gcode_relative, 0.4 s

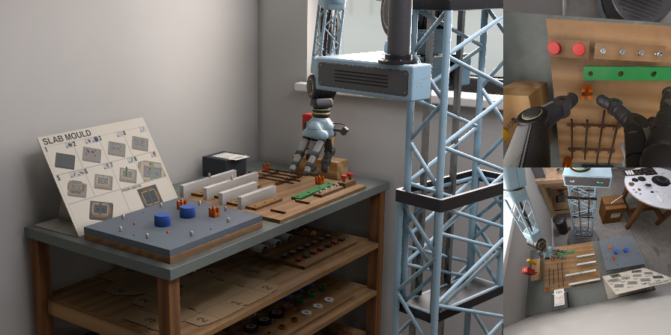R 638 -253 930, 1 1 -100, -21 98 0, 32, tips 0 -29 176, 30 125 157, 0 27 178, -30 121 160. Base. Camera -1216 1608 1543, 75 -63 -23, -64 -76 -1

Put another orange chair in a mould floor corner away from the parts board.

G91 G1 X-0.9 Y0.8 Z-24.5 A0.0 B0.0 C0.0 S32.0
